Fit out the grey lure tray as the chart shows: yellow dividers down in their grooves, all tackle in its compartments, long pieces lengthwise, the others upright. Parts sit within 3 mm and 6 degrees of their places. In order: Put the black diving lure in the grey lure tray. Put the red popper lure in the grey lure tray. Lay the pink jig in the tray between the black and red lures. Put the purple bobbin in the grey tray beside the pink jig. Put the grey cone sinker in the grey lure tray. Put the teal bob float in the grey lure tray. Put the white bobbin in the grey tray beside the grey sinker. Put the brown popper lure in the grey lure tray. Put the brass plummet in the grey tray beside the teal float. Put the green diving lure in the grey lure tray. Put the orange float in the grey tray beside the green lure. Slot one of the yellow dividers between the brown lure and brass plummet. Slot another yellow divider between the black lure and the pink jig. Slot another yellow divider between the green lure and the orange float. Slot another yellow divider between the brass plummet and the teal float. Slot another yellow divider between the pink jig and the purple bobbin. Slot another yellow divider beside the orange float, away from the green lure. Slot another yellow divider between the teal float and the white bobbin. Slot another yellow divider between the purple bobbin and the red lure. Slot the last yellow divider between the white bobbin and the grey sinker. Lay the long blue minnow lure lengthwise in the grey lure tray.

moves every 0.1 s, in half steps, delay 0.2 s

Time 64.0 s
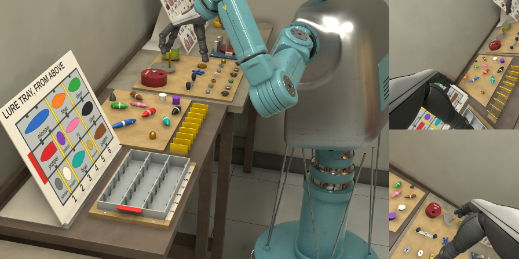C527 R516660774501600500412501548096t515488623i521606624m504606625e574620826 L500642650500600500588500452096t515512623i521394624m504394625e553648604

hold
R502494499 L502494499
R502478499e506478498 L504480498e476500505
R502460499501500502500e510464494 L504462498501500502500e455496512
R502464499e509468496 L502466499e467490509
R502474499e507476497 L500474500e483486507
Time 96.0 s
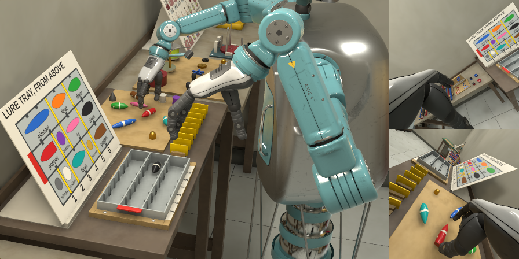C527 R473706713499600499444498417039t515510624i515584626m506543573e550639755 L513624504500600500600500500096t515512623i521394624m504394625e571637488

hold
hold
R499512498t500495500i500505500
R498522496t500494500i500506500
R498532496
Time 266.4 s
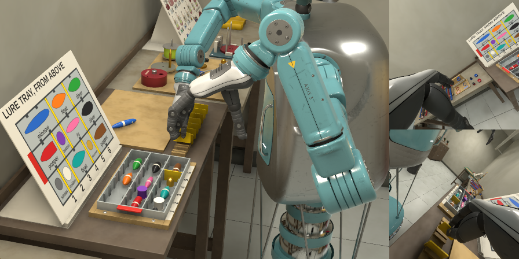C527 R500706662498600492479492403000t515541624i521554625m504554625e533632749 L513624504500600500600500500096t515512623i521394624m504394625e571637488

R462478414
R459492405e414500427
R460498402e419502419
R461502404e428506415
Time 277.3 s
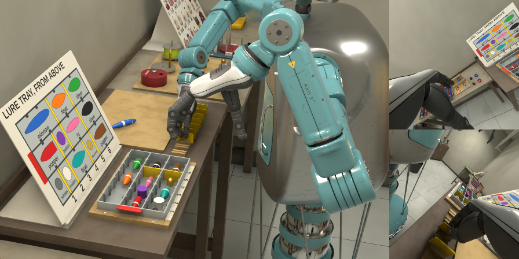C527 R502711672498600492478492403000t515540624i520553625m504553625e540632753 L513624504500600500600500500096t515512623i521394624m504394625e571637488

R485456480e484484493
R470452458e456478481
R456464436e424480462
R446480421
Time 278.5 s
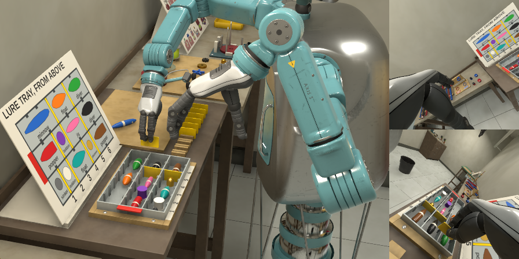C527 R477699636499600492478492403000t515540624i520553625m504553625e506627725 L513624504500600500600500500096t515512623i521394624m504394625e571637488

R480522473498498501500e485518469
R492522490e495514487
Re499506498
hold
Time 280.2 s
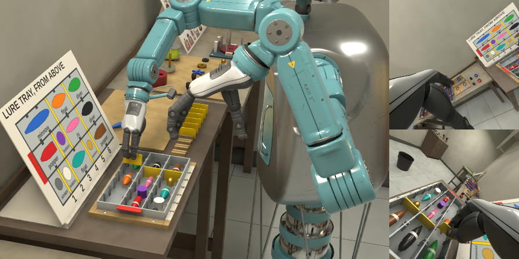C527 R469705624496600493481492402000t515540624i520553625m504553625e499631712 L513624504500600500600500500096t515512623i521394624m504394625e571637488

R500506500
hold
R500502500
hold
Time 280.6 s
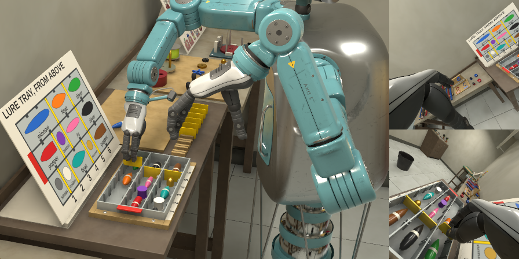C527 R469706624496600493481492402000t515540624i520553625m504553625e499632712 L513624504500600500600500500096t515512623i521394624m504394625e571637488

hold
hold
R500508500t502511496m500497499
R500516500
R500522500
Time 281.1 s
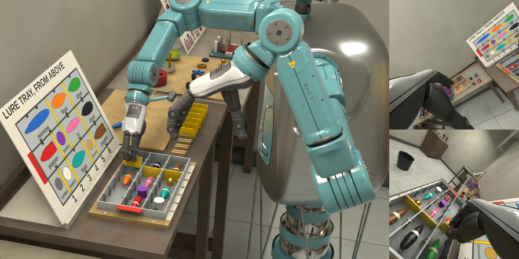C527 R469706624496600493481492402000t515540624i520553625m504553625e499632712 L513624504500600500600500500096t515512623i521394624m504394625e571637488

R500524500
R500520500
R500514500
R500508500
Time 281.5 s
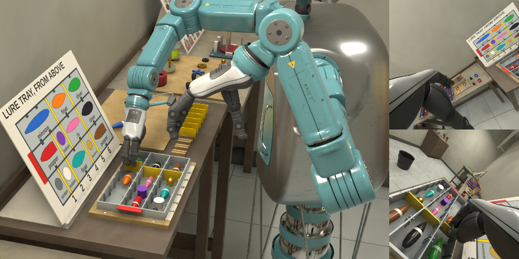C527 R469711624496600493481492402000t515540624i520553625m504553625e499635711 L513624504500600500600500500096t515512623i521394624m504394625e571637488

hold
hold
hold
Rt501506498i500496499m500498499
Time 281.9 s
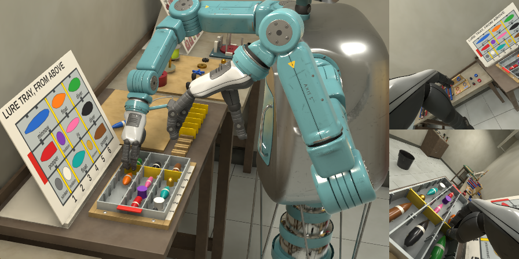C527 R469713624496600493481492402000t515540624i520553625m504553625e499636711 L513624504500600500600500500096t515512623i521394624m504394625e571637488

Rt500499500i500499500m500499500
Ri500501500m500501500
Rt500499500i500502500m500502500
Rt500499500i500502500m500503500
Rt500498500i500503500m500503500
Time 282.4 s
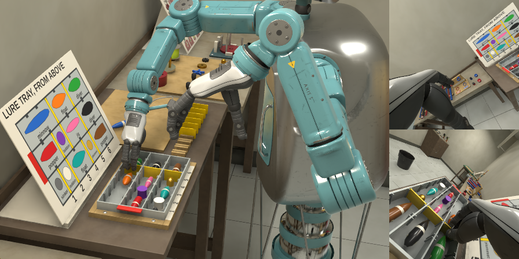C527 R469713624496600493481492402000t515538624i521554626m504554626e499636711 L513624504500600500600500500096t515512623i521394624m504394625e571637488

Rt500495500i500505500m500505500
hold
hold
hold
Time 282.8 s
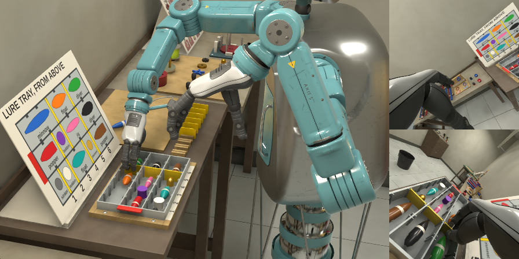C527 R469713624496600493481492402006t515536624i521557625m504558625e499636711 L513624504500600500600500500096t515512623i521394624m504394625e571637488

hold
hold
R500484500t500498500i500502500m500501500
R503468503
R518462527m500501500
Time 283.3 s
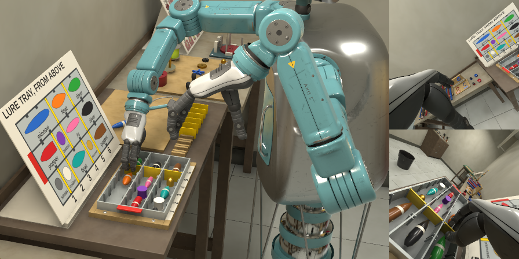C527 R469713624496600493481492402012t515533624i521560626m504560625e499636711 L513624504500600500600500500096t515512623i521394624m504394625e571637488

R535468559e527468560
R549480582e541470578
R557490591499500498500
R561498596500502496500
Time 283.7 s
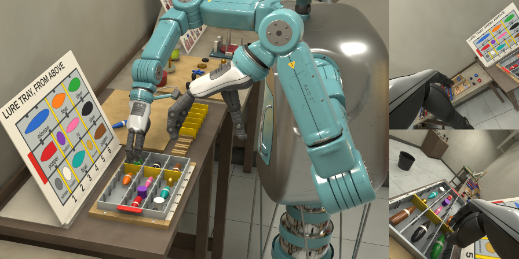C527 R471707628495600493481492402015t515532624i521562626m504561625e502631718 L513624503500600500600500500096t515512623i521394624m504394625e571637488

R559500597
R559502597
R561502596499500498500
R561502596
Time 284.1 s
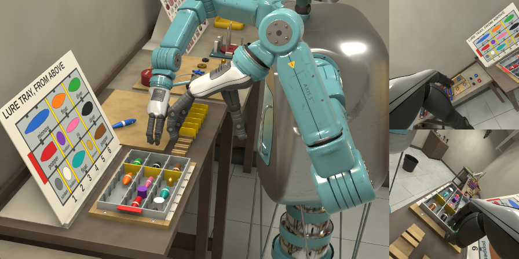C527 R485704650496600493480492402015t515532624i521562626m504562625e516629737 L513624504500600500600500500096t515512623i521394624m504394625e571637488

R558502595500500496500
R551502583
R540502566
R527502545
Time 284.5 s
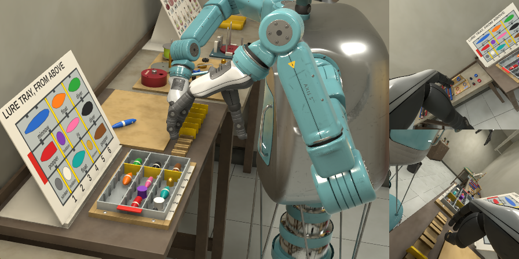C527 R497704670497600492479491403015t515532624i521562626m504562625e538630752 L513624504500600500600500500096t515512623i521394624m504394625e571637488

R516502528
R507500512500502500500
hold
R501500502
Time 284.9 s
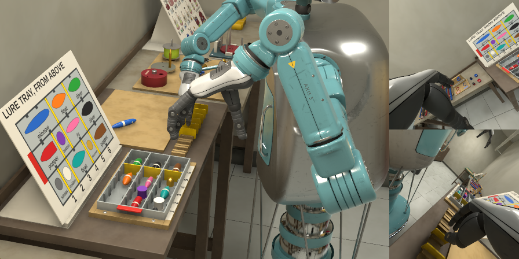C527 R504705680498600492479492402015t515532624i521562626m504562625e551631756 L513624504500600500600500500096t515512623i521394624m504394625e571637488

hold
hold
hold
R499516498
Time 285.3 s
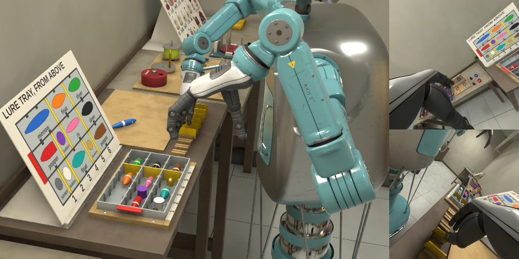C527 R504705681498600492479491403015t515532624i521562626m504562625e552631757 L513624504500600500600500500096t515512623i521394624m504394625e571637488

R499532498t500502500i500498500m500498500
R500538500499500498500t501504499i500497499m500498499e478502494
R500532500t500502500i500498500m500499500
R500516500t500503499i500498499m500499499
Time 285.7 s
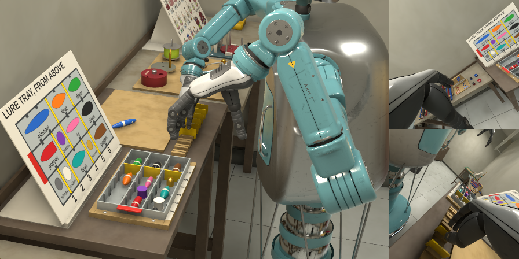C527 R504709680498600492479492403013t515532624i521561626m504561625e551631756 L513624504500600500600500500096t515512623i521394624m504394625e571637488

R500506500t500505499i500496499m500498500
Rt500499500i501500500m500500501
Rt500501501i500498501m500496501
Rt500501501i500498501m500495500
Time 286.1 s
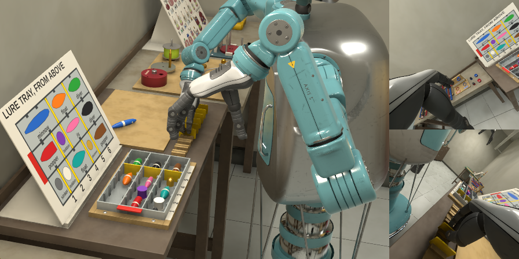C527 R504712680499600492479491403007t515536623i521558625m504559625e548632756 L513624504500600500600500500096t515512623i521394624m504394625e571637488

Ri500496500m500494499
Rt500504500i500494500m500494500
Rt500504500i500495500m500496500
Rt500501500i500499500m500499500
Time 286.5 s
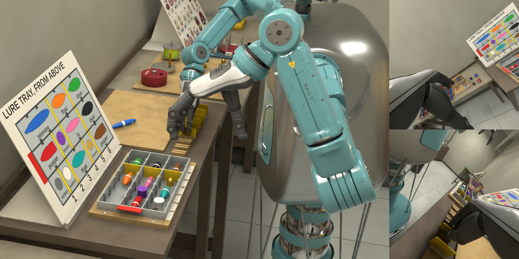C527 R504712680499600492479491403002t515537624i521555625m504554625e548632756 L513624504500600500600500500096t515512623i521394624m504394625e571637488

Rt500505498i500498498m500499498
Rt501510496i500495497m501497497
Rt501511496i499494497
Rm500496498
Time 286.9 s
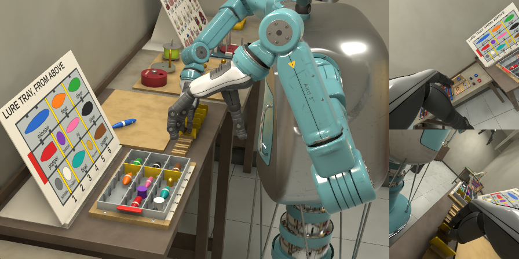C527 R504712680499600492479491403000t515538625i521553625m504553626e548632756 L513624504500600500600500500096t515512623i521394624m504394625e571637488

Ri499494498m500495498
hold
hold
R500490500
R500480500
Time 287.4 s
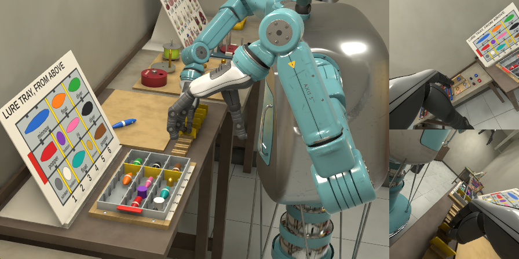C527 R504712680499600492479491403000t515540624i521552625m504553625e548632756 L513624504500600500600500500096t515512623i521394624m504394625e571637488

R500470500
R500464494
R497456471
R492452445
